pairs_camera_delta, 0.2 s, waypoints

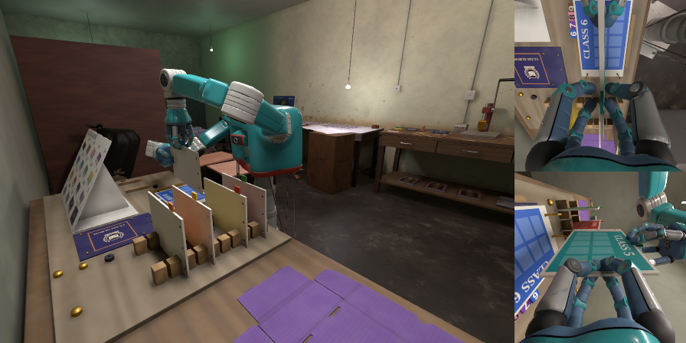R -323 -47 951, 65 25 -72, -55 -49 -67, 4, tips 0 -8 122, 8 0 123, 0 9 122, -9 0 123. L -266 -91 859, 1 95 30, 7 -30 95, 21, tips 0 18 122, 17 0 122, 0 -16 122, -17 0 122. Base. Camera 410, -1 -95 -30

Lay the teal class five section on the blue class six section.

R: position x=+0 y=-1 z=+0 rotation rx=-0.2 ry=+0.0 rz=-0.1 grip=-4 thumb thumb_x=+0 thumb_y=+23 thumb_z=-17 index index_x=-33 index_y=+0 index_z=-29 middle middle_x=+0 middle_y=-31 middle_z=-28 ring ring_x=+33 ring_y=+0 ring_z=-28 | L: position x=+0 y=+0 z=+0 grip=+3 thumb thumb_x=+0 thumb_y=+1 thumb_z=+1 index index_x=+3 index_y=+0 index_z=+0 middle middle_x=+0 middle_y=-2 middle_z=+0 ring ring_x=-2 ring_y=+0 ring_z=+0 | base forward=+0 left=+0 turn_left=+0.0
